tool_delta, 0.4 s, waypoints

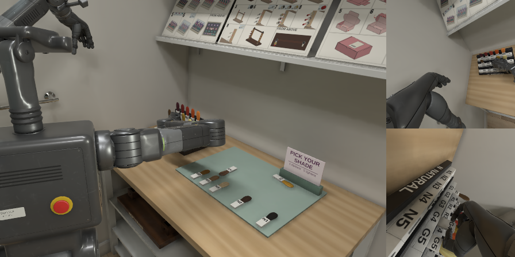R -27 534 1307, 77 25 59, -61 1 79, 10, tips 18 29 106, 18 64 108, 7 44 63, -10 42 56, -22 42 52. L -422 142 1095, 1 100 8, -20 8 -98, 96, tips 15 12 123, 21 -106 124, 4 -106 125, -13 -107 122, -28 -104 102. Base. Camera 650, 1 39 92, 100 -3 0

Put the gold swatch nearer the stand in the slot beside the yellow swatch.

R510500504507506502490t499506497i502492496m500501500r500500500l500500499 L500500500 B500500500
